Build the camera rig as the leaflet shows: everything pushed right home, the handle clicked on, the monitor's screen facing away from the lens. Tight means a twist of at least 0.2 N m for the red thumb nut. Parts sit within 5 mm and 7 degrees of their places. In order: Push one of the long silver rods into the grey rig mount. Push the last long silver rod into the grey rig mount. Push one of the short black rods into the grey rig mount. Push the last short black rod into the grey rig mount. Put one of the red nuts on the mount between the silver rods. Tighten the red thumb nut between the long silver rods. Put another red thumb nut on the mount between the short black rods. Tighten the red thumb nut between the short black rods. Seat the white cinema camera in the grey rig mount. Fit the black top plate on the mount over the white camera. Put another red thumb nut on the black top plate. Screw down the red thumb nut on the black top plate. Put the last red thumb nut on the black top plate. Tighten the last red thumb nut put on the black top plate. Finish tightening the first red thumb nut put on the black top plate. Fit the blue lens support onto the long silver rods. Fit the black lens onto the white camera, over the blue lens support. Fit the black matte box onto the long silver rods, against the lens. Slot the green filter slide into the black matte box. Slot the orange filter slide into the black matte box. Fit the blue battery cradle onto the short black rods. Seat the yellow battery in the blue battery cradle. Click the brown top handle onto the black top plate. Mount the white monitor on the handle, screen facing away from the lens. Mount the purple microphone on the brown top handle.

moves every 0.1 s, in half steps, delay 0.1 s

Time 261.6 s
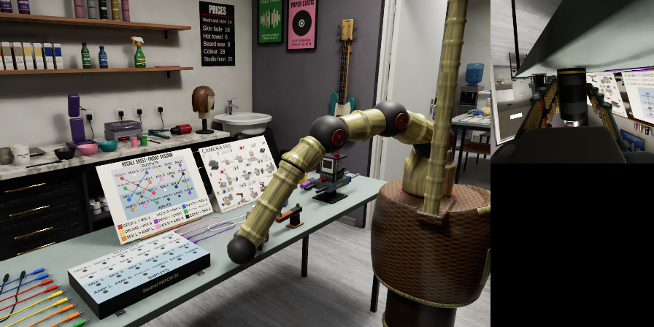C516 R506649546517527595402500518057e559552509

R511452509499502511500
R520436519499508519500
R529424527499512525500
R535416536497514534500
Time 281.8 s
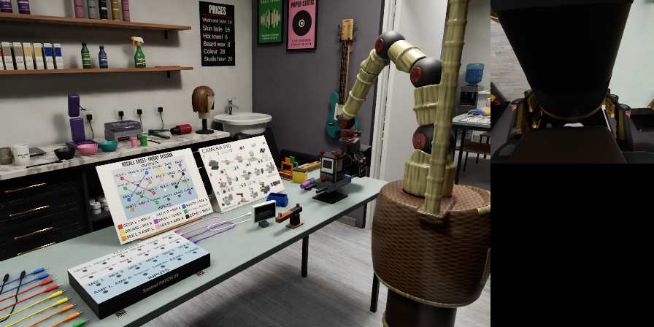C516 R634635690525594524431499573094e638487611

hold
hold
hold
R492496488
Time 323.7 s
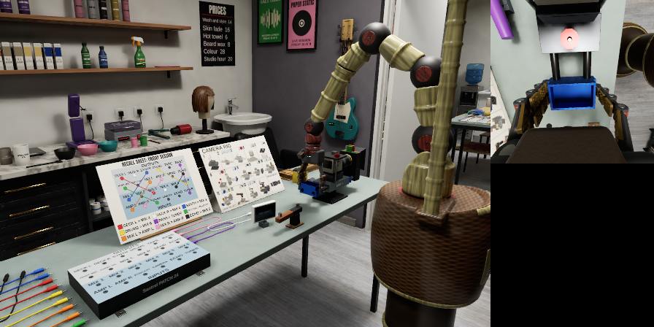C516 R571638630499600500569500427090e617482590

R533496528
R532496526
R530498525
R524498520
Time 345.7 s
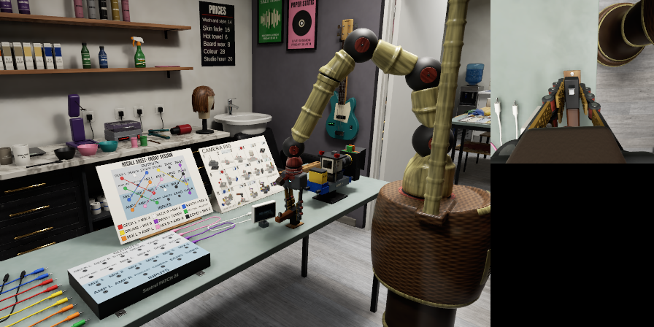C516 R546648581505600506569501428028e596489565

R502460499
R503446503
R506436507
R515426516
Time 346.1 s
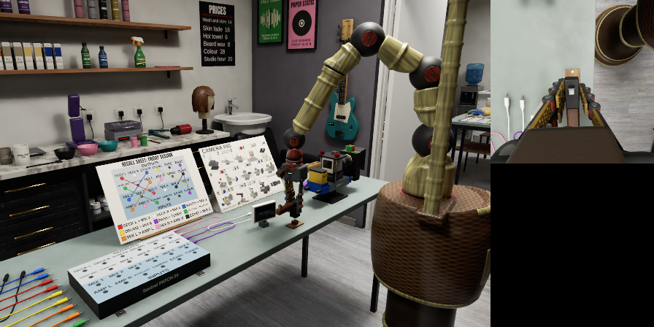C516 R546639581504600506570501428028e601484564

R522418525
R528410534498500501500
R532406541498500501500
R533404545
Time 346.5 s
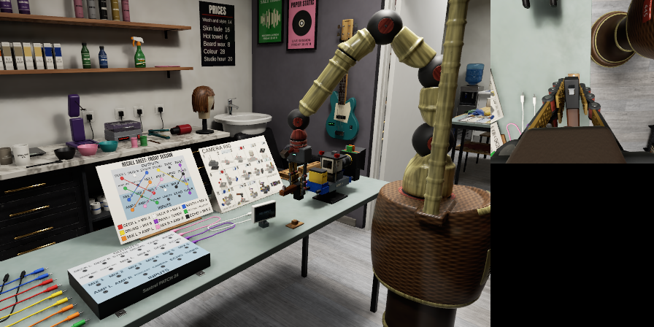C516 R550621587503600505570501428028e614475564

R533404545500500500500
R535404544500500500500
R536404546498500501500
R537414550
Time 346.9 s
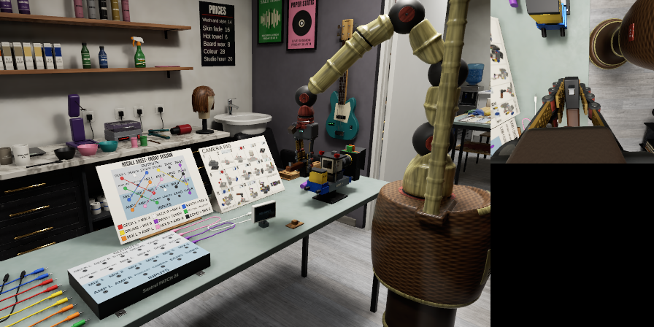C516 R557601597502600504569502428028e630467562

R541426557
R548446565500500500500
R554464574
R563482582500500500500
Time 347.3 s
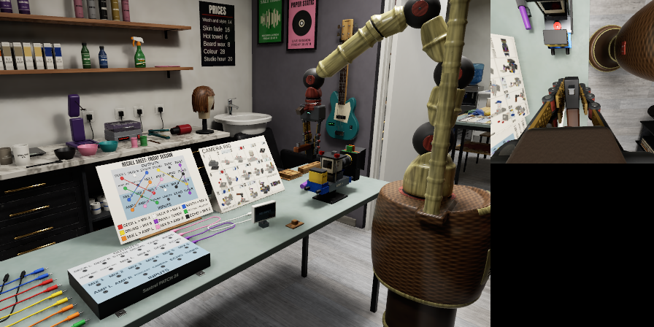C516 R566587610502600503569501428028e641463561

R565492588500500500500
R567496589
R566494587500500500500
R565490588
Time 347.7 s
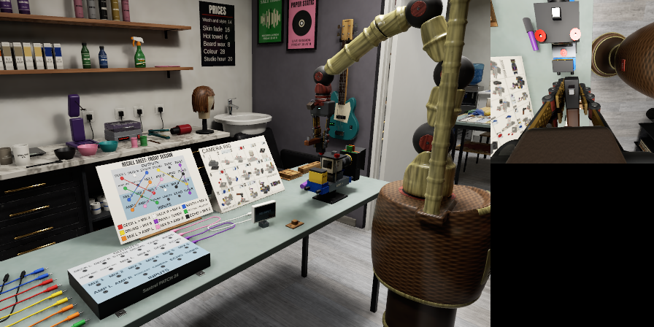C516 R580586628501600502569501428028e644462564

R565488588
R564486586500500500500
R561482582
R553490570
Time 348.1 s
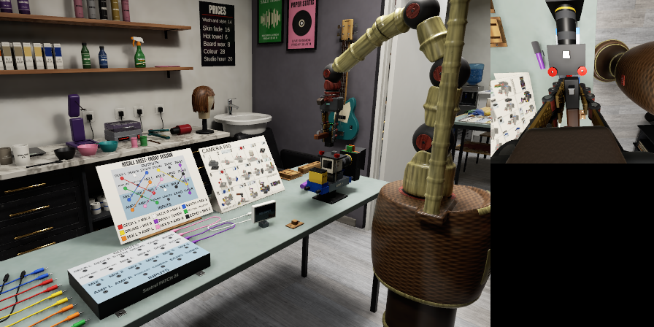C516 R593583647500600501570501428028e645463570

R543498556502502499500
R529510537
R517514522501500502500
R509516508
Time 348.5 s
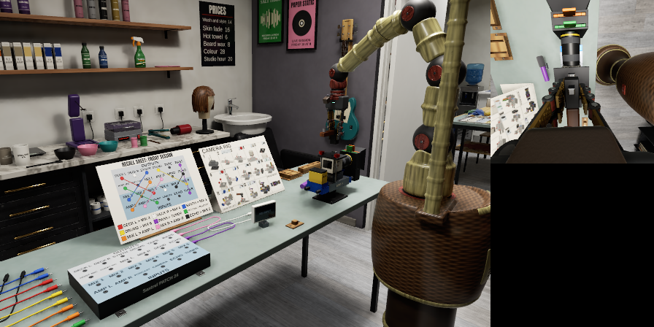C516 R601584658500600501569501428028e645464576

R504512501
R502506499
hold
R501496498
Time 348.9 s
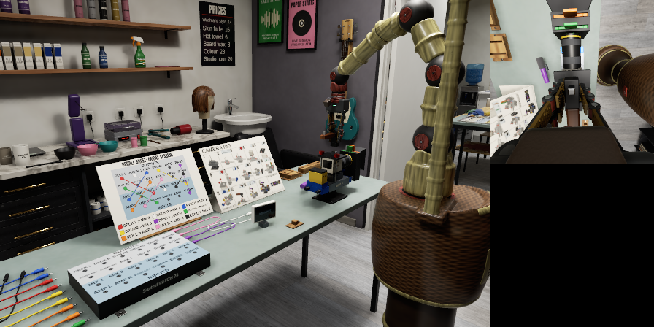C516 R602587659499600501569501428028e645465577

hold
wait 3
R499496496
hold
hold
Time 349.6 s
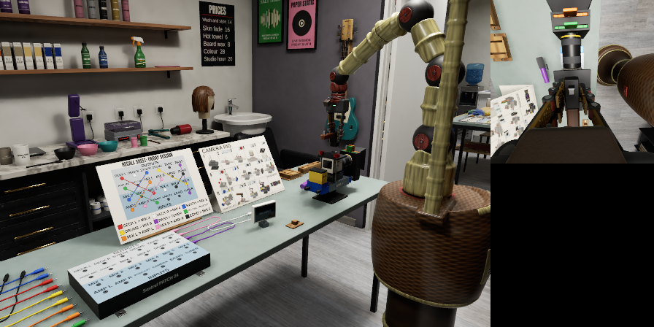C516 R601587659499600501569501428028e645465577

hold
R502500499
R502504499
R501508498499500498500
R503508497501500498500
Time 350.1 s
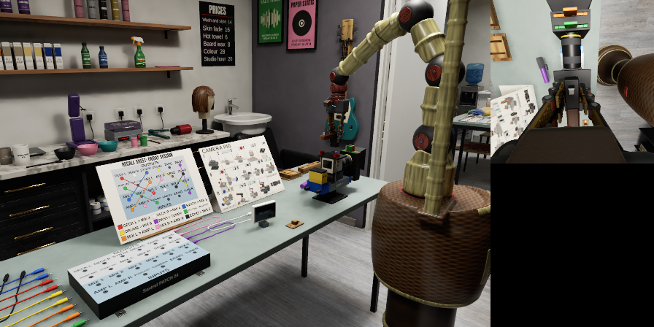C516 R601588659499600501569501428028e645465578

R501508498
R501506498
R501506498
R501508498
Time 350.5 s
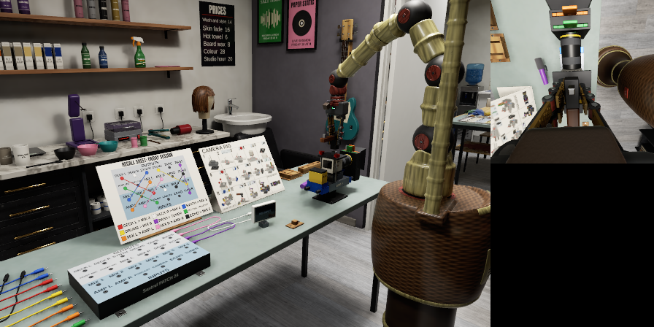C516 R602590659501600502569501428028e644465579

R501508498
R501506498
R502506499
R502508499
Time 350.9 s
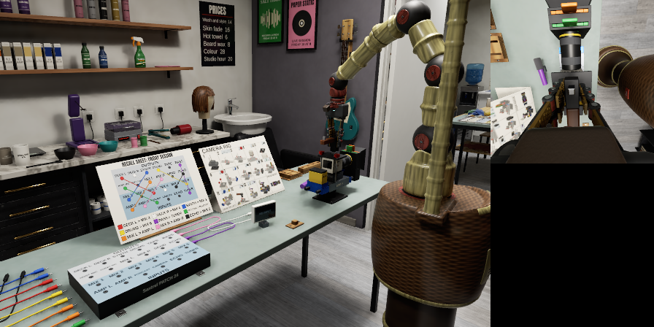C516 R602593659501600501569501428028e643466580

R501508498
R501510496
R501508496
R501510496
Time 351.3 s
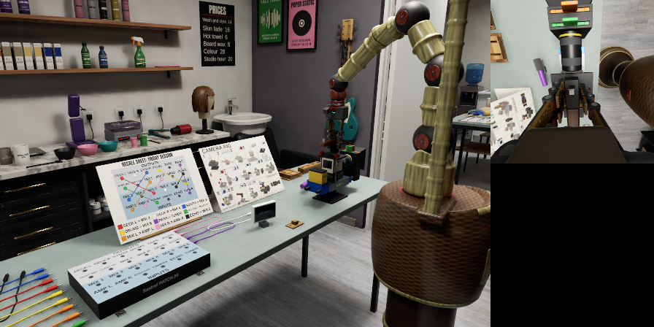C516 R602595659500600502569501428028e643466580

R501510496
R501508496
R501510496
R501516496
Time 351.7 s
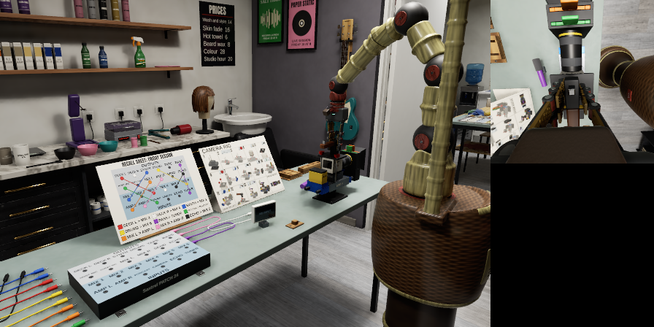C516 R602597659500600502569501428028e643467581

R501518496
R501522496
R499496496
hold
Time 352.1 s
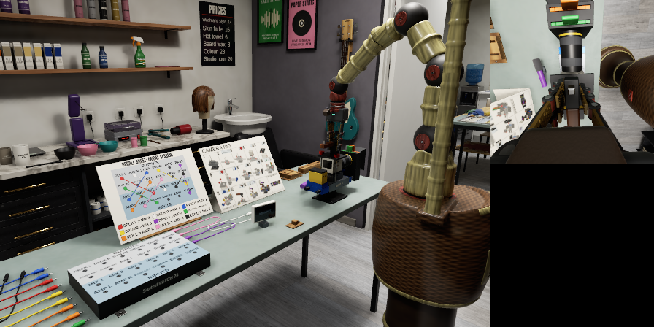C516 R602597659500600502569501428028e642467582

hold
hold
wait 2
R501494496
R501490496
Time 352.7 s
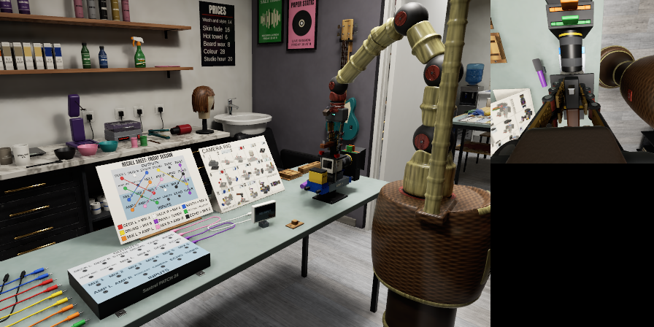C516 R602597659500600502569501428028e642467582

hold
hold
hold
R501496496500500500500
hold
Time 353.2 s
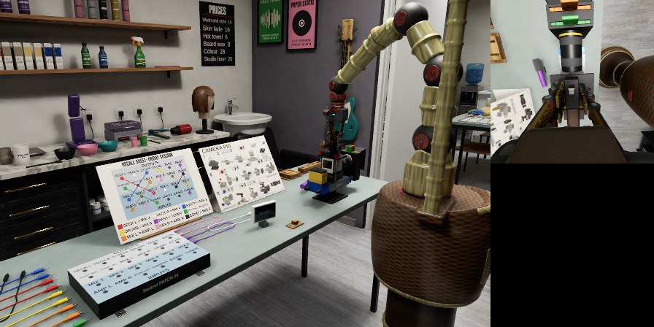C516 R602597659500600502569501428028e643467581

hold
hold
R501496498
hold
hold
hold
R501496498500500500517
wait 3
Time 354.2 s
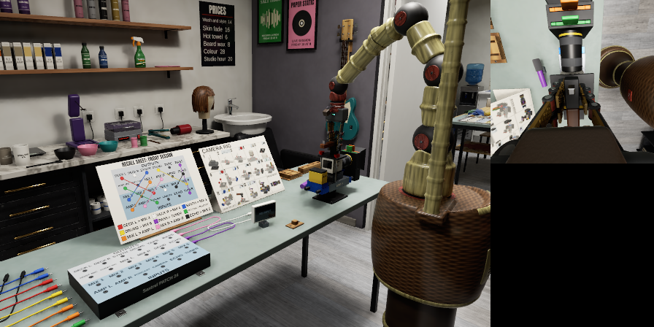C516 R602597659500600502569501428028e643467581

hold
R499498498
hold
hold
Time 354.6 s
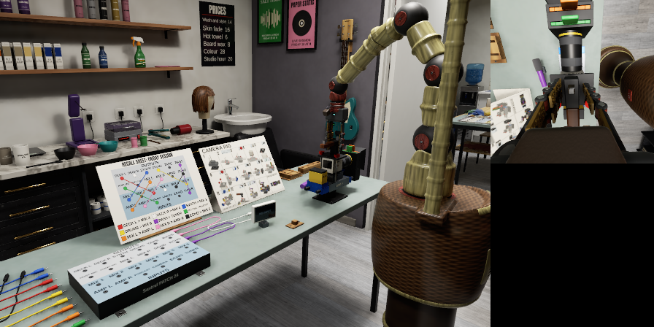C516 R602597659500600502569501428045e643467582

hold
hold
R503486497
R501472496500498500500
R501458496
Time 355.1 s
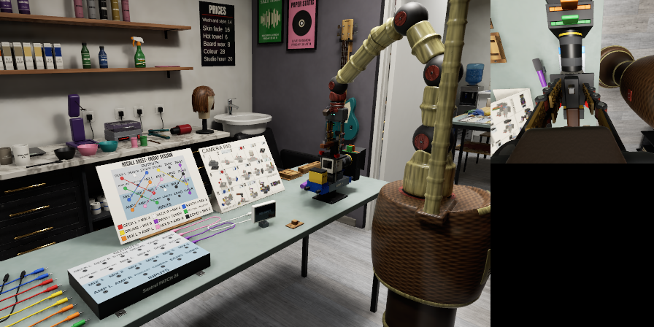C516 R602596659501600502569501428045e643467581

R501450498
R501440498
R499434496500498500497
R490438486500492500500
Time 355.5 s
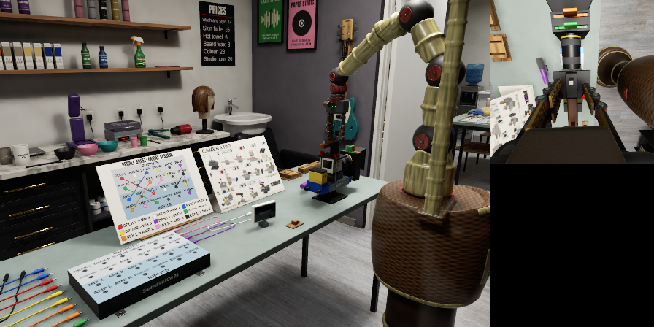C516 R602584659500600502570501428045e646464575

R479446477498484499500
R462460463498470499500
R449474452500458500500
R437484439500450500500
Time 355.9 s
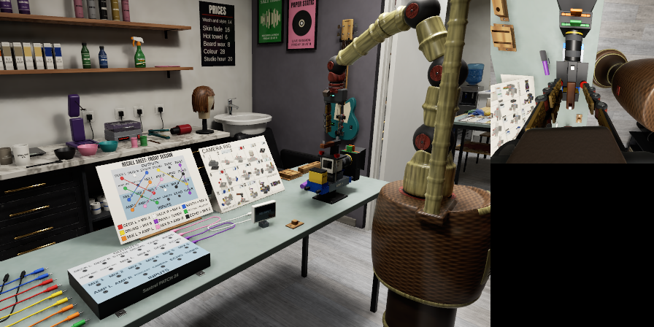C516 R597575654501600502578500438044e646462571

R431490432498446501500
R428494431498442501500
R428496431498442501500
R428496431498442501500
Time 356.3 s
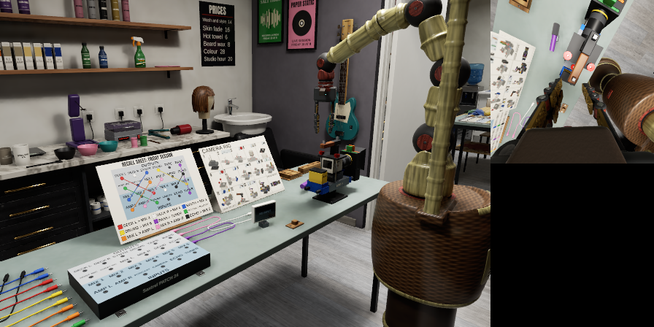C516 R582573640501600502597500474042e645461566

R426496432498442501500
R426498432496442501500
R428498431496442501500
R428498431499442502500
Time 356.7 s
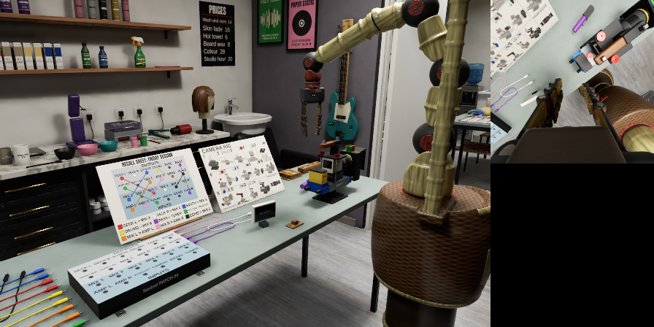C516 R565573625501600502598498518042e641462564

R428498431499442502500
R429502433496442501500
R430510437496442501500
R434524442499440502500
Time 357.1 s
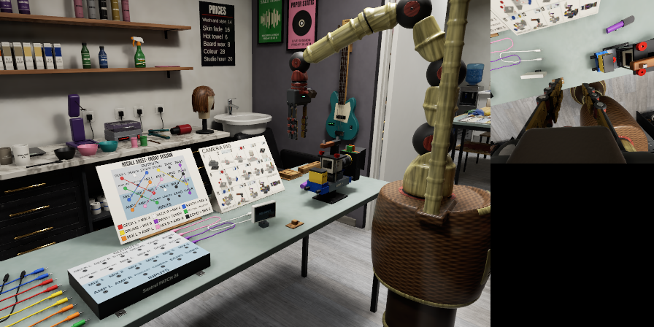C516 R547573608501600502578498562042e632463564

R439536447499440502500
R446552449498442501500
R449566452498442501500
R451572454499442502500
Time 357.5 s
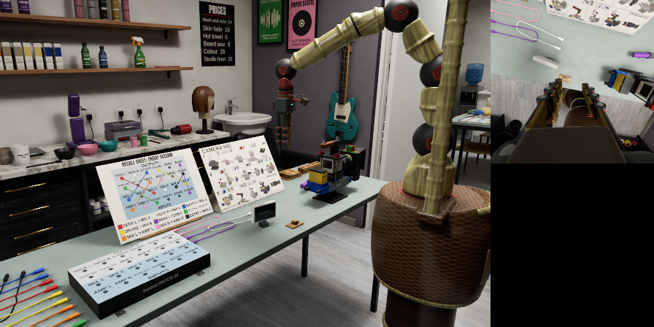C516 R535581598501600502548498588042e624466564

R452572455499442502500
R452572455499442502500
R452574455499442502500
R457574460499442502500
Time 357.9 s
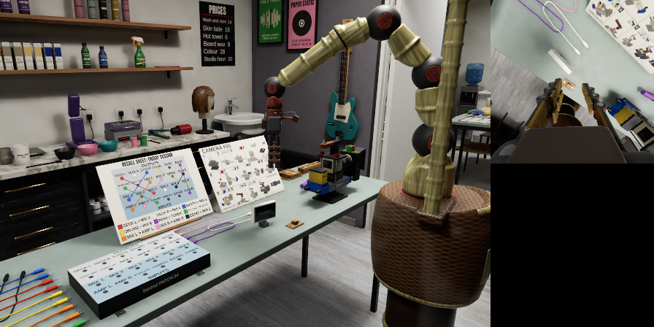C516 R522599586501600501501499600042e607474563

R466574468499444502500
R477574479499450502500
R488568487499456502500
R496556495499464502500
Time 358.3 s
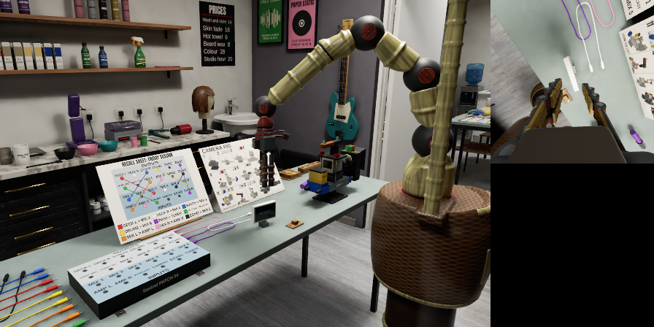C516 R515614580500600501465499594042e599480563

R502544499499472502500
R502528501499482502500
R502516501500490500500
hold
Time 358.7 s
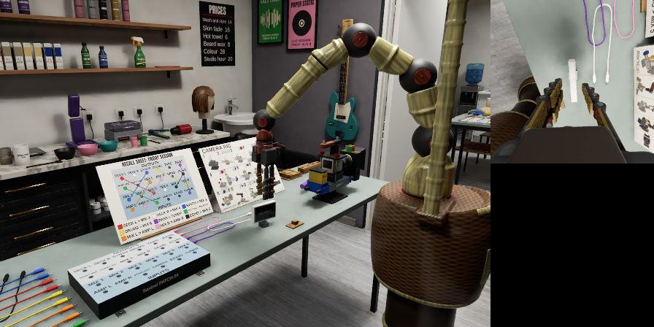C516 R514624579499600500446499584042e594485564

R502500499500498500500
hold
hold
R504496501
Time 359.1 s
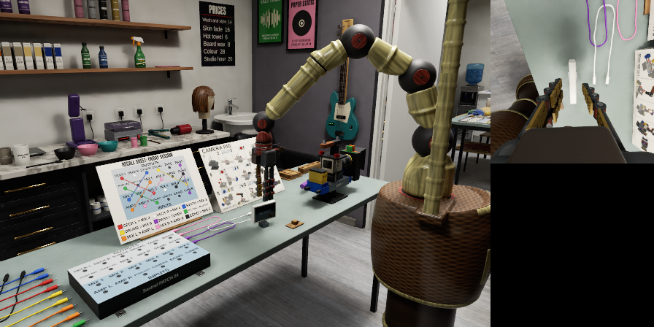C516 R514625579500600500444499583042e593486564

hold
R504496501
R505496503
hold
R504496501
hold
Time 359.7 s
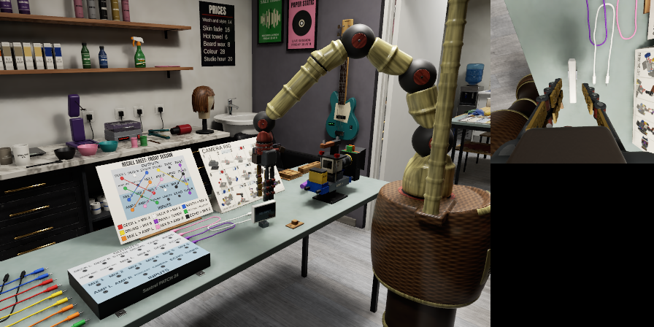C516 R515625579500600500444499583042e593486564

hold
R502500499
R502508499501502502500
R502522499
R502534501501502502500
